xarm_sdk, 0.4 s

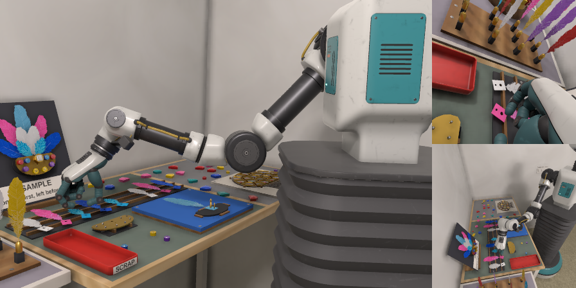R 620 -120 43, -1 0 -100, 85 53 -1, 15, tips 17 26 107, 17 68 108, 6 43 74, -10 40 66, -21 39 59. Base. Camera 281 866 391, 2 -98 -18, -100 -3 4
arm.set_servo_cartesian([619.8, -120.4, 42.9, -179.6, -0.3, 121.8])
arm.set_gripper_position(133)
arm.move_thumb(16.8, 25.6, 106.9)
arm.move_index(17.1, 68.1, 107.6)
arm.move_middle(6.2, 43.3, 73.8)
arm.move_ring(-9.8, 40.3, 65.8)
arm.move_little(-21.4, 39.3, 59.5)
base.move(0.0, 0.0, 0.0)

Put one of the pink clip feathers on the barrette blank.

arm.set_servo_cartesian([657.3, -109.3, 20.4, -180.0, 0.1, 119.3])
arm.move_thumb(16.8, 25.7, 106.8)
arm.move_index(17.8, 68.2, 107.5)
arm.move_middle(6.2, 44.0, 73.2)
arm.move_ring(-9.9, 40.2, 65.2)
arm.move_little(-21.3, 39.5, 59.5)
base.move(0.1, 0.0, 0.0)
